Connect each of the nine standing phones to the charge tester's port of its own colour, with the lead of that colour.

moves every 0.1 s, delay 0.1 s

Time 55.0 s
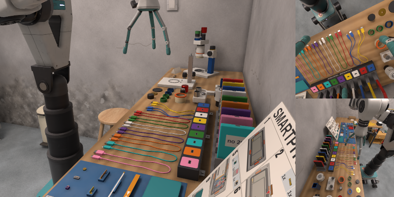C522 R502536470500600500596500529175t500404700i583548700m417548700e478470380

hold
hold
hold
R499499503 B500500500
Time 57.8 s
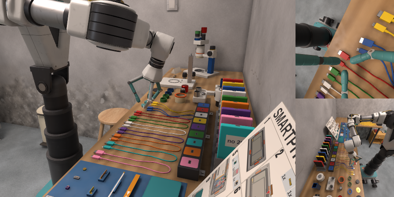C522 R492599471468594512588534467018t500485668i513508667m486508667e480509381

Rt500506497i495497497m505498497
Rt500501500i499499500m502499500
hold
hold
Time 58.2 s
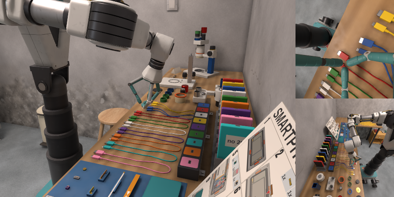C522 R492599471468594512588534467011t500488668i511506667m490506667e480508381

R502501498498500494500t500499500
R504502495495500487500
R506503493494500483500
R506504493493500481500
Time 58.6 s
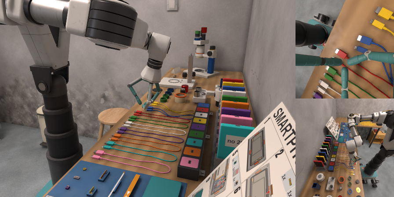C522 R494601469481598507592520465012t500487667i511506667m490506667e480507380

R507504493493499481500
R506505493493499481500
R507505493493499481500e501496500
R506505494493500481500e502498503
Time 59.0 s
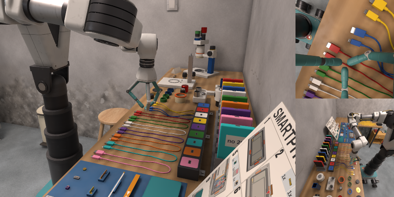C522 R498603465501600500594499465012t500487667i511506667m490506667e480505380

R507507494493500481500e502503504
R506509494494500482500e502506506
R504513496495499486500
R502514498
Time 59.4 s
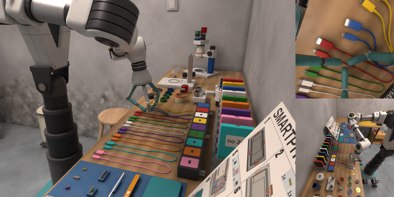C522 R501606463521597492591478466012t500487667i511506667m490506667e481506382

R501514500
R500511500
R498507496500500499500
R496503492
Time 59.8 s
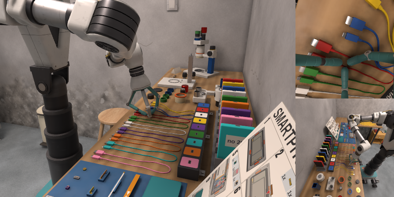C522 R502610462524597492591474467011t500489666i511506667m490506667e481509382

R495502487
R495501487t500498502
R496498490t500497503m499500500
R498494497
